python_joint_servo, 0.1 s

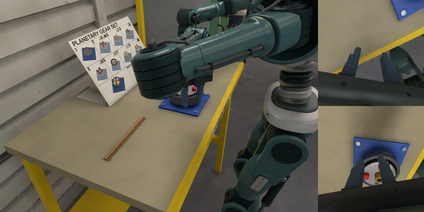R joints 68 33 -80 110 -105 88 -36, 395 -76 116, -2 11 -99, -94 -35 -2, 28. L joints 81 56 -99 143 73 -85 45, 272 182 131, 2 2 -100, -69 -73 -3, 40. Torso joints 490. Base. Camera 58 828 563, 39 -74 -55, -90 -44 -4
right.servo_j([1.195, 0.581, -1.402, 1.924, -1.832, 1.536, -0.623])
right.gripper.move(0.028)
left.servo_j([1.421, 0.975, -1.725, 2.491, 1.274, -1.492, 0.782])
left.gripper.move(0.040)
torso.move(0.490)
base.move(0.000, 0.000, 0.000)

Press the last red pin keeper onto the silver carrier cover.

right.servo_j([1.212, 0.649, -1.413, 1.841, -1.829, 1.519, -0.877])
right.gripper.move(0.034)
